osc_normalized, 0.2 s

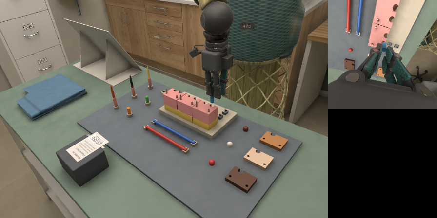R 655 6 170, 0 1 -100, -96 29 1, 12. Base. Camera 1342 215 618, -70 -42 -58, -45 89 -10

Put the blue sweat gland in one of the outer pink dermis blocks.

[0.002, -0.001, -0.030, 0.000, 0.000, 0.000, 0.88, 0.000, 0.000, 0.000]
